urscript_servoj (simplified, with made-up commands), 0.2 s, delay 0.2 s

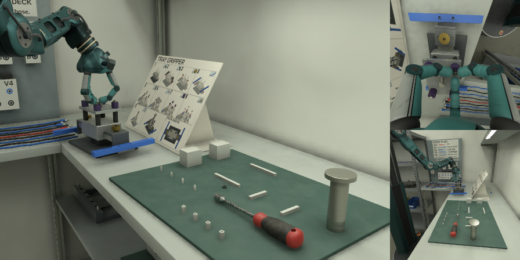R joints -48 32 72 -36 -87 -117, 464 327 149, -1 -1 -100, -95 33 0, 13, tips 0 -15 136, 13 7 136, -13 7 136. Torso joints 844. Base. Camera 112 -756 361, 52 81 -26, 84 -54 0
servoj([-0.8347, 0.5629, 1.2594, -0.6328, -1.5232, -2.0455])
rq_move(233)
set_thumb([0.000, -0.015, 0.136])
set_index([0.013, 0.007, 0.136])
set_middle([-0.013, 0.007, 0.136])
set_torso([0.844])
set_base([0.000, 0.000, 0.0000])

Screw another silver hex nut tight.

servoj([-0.8096, 0.4960, 1.3772, -0.5033, -1.3846, -2.3455])
rq_move(234)
set_thumb([0.000, -0.014, 0.136])
set_index([0.013, 0.008, 0.136])
set_middle([-0.012, 0.007, 0.136])
set_base([0.000, 0.000, 0.0004])
